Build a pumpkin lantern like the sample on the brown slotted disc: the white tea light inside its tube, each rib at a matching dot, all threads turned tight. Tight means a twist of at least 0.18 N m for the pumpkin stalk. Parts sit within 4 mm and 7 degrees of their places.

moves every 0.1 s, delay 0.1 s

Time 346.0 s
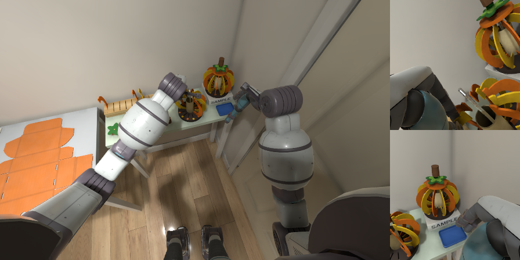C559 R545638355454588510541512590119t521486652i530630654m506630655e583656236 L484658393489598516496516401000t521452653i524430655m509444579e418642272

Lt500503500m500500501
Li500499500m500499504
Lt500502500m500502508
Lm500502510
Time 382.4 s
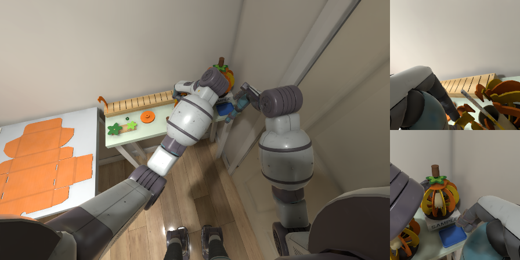C559 R546638355454588510541512590119t521486652i530630654m506630655e583656235 L488656379479598498584517449000t521457653i524427655m509446592e463645275

L469467497504489497500e521500493
L452478499506486497500e505502495
L440489501507484497500e488503498
L435498502506484497500e477504500
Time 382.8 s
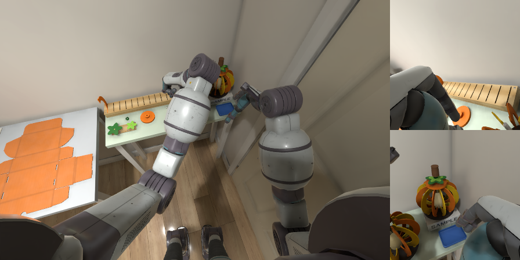C559 R545638356454588510541512590119t521486652i530630654m506630655e582656236 L476643379484599501591515461001t521457653i524427655m509446593e470645272

L435501504507484497500e471503502
L436502504508484498500e468502502
L437503504508484498500e467501502
L437502505508484499500e473499503
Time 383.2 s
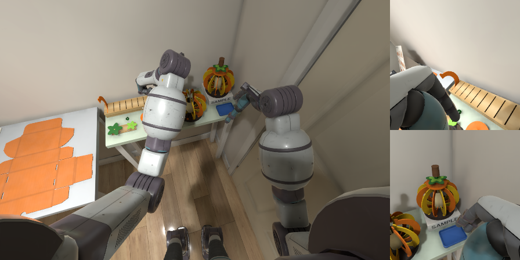C559 R546638355454588510541512590119t521486652i530630654m506630655e583656235 L450644380488599508598513485001t521457653i524427655m509446593e459647272

L437503506508484499500e485499503
L438502507508484499500e492498505
L439503507508484500500e489496507
L439501508508484501500e484494509
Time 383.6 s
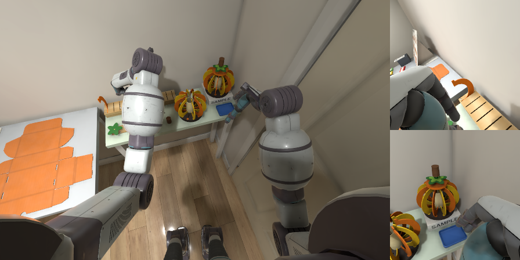C559 R546638355454588510541512590119t521486652i530630654m506630655e583656235 L424645383489598516599510509001t521457653i524427655m509446593e451646274

L438502509508484501500e482493511
L440504509508484501500e475493511
L444506509508485502500e474493510
L451508508507487503500e480493508
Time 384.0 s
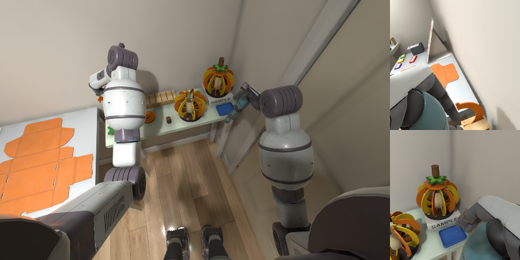C559 R545638356454588510541512590119t521486652i530630654m506630655e583656236 L398646387484596524594508533001t521457653i524427655m509446593e443644278

L463512506505490502500
L480515503503493501500
L493515502502496501500
L499509500
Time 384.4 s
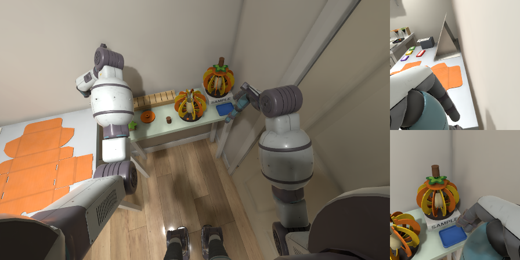C559 R546638356454588510541512590119t521486652i530630654m506630655e583656236 L381650390478594528588506548001t521457653i524427655m509446593e438641281

hold
hold
hold
L501506499
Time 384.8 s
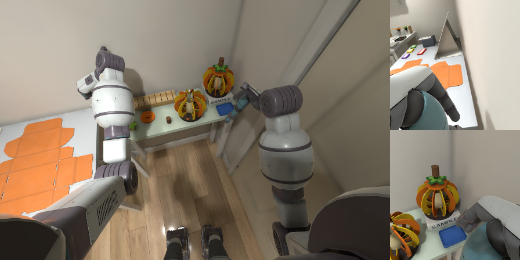C559 R545638356454588510541512590119t521486652i530630654m506630655e583656236 L381652390477593528587507549001t521457653i524427655m509446593e438642281

L501511498
L500514498
L500513499
L500511500
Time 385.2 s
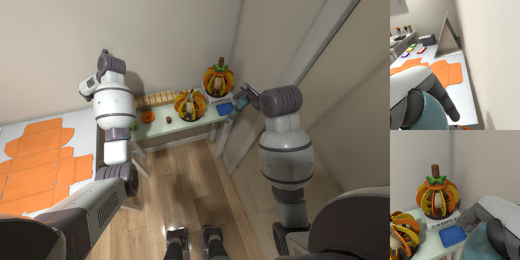C559 R545638356454588510541512590119t521486652i530630654m506630655e583656236 L381656389477593528587507549001t521457653i524427655m509446593e438643279

L500508500
hold
hold
Lt500499500i500501500
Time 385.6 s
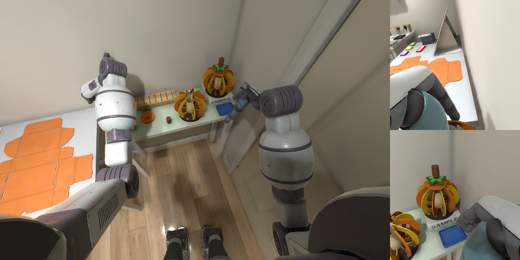C559 R545638356454588510541512590119t521486652i530630654m506630655e583656236 L381659389477593528587507549001t521457653i524427655m509446593e439643278

Lt500496500i500504500
hold
Lt500496500i501505500
Lt500496500i501505500
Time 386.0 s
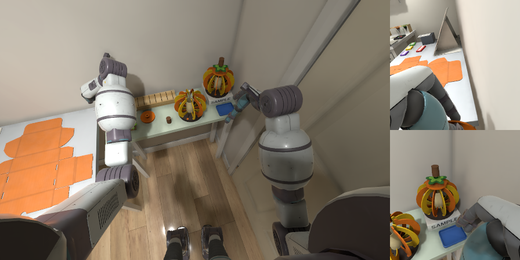C559 R545638356454588510541512590119t521486652i530630654m506630655e583656236 L381659389477593528587507549000t521454653i524430655m509446593e439643278

Lt500496500i501505500
Lt500498499i500503499
Lt501492497i501509496m500500497
Lt502485494i503515493m500501496
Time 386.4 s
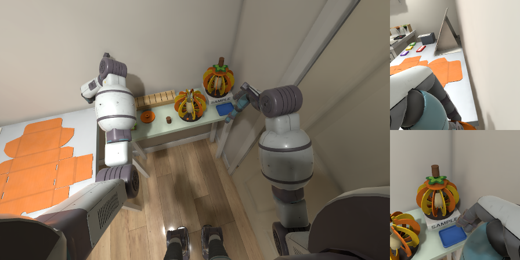C559 R545638356454588510541512590119t521486652i530630654m506630655e583656236 L381659389477593528587507549000t521453653i525433655m509446593e439643278

Lt502483494i503516493
L500499500m500500496
L500494500m500500496
L500488500m500500496
